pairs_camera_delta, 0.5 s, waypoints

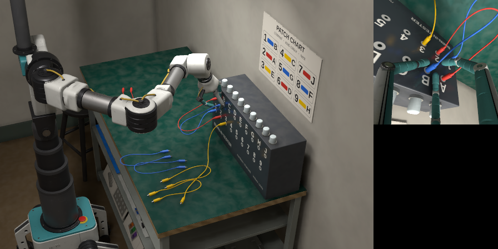R 128 -84 2295, 28 49 83, -57 -61 55, 29, tips 0 -21 199, 18 11 199, -18 10 200. Base. Camera 1489, 0 -81 -59

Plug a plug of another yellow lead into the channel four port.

position x=-66 y=-5 z=-51 rotation rx=-1.3 ry=+14.4 rz=+10.3 grip=-1 thumb thumb_x=+0 thumb_y=+1 thumb_z=+0 index index_x=+0 index_y=+0 index_z=+0 middle middle_x=+0 middle_y=+0 middle_z=+0 | base forward=+0 left=+0 turn_left=+0.0
